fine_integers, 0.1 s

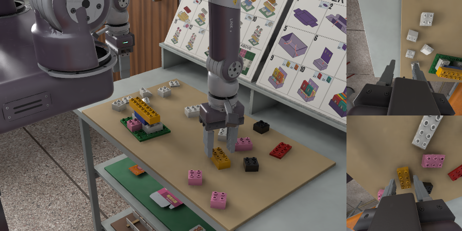R 399 -198 49, 0 0 -100, 94 -34 0, 48. L 395 241 106, 0 0 -100, -14 -99 0, 48. Base. Camera -222 -811 639, 53 68 -50, 79 -62 -1
39910,-19814,4852,-25687,-18010,-33,4847,39535,24057,10599,-31330,2177,-49,4847,0,0,0

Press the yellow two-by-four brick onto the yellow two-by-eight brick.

39941,-19879,3370,-25688,-18013,-42,4847,39557,24048,10590,-31340,2177,-47,4847,-14,10,0
